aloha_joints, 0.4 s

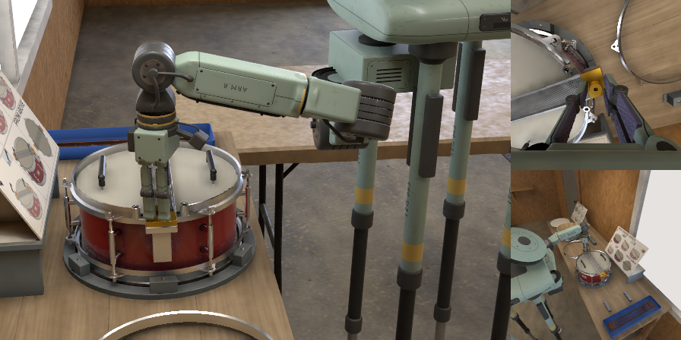R joints -82 113 77 88 67 103 -165, 654 285 1009, 0 0 -100, 44 90 0, 27. Torso joints 593. Base. Camera 826 1581 1658, -23 -88 -41, -97 25 1
[-1.431, 1.981, 1.348, 1.531, 1.163, 1.791, -2.875, 0.23, 0.593, 0.000, 0.000, 0.000]

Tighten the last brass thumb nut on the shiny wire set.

[-1.431, 1.981, 1.349, 1.531, 1.163, 1.791, -2.875, 0.09, 0.593, 0.000, 0.000, 0.000]
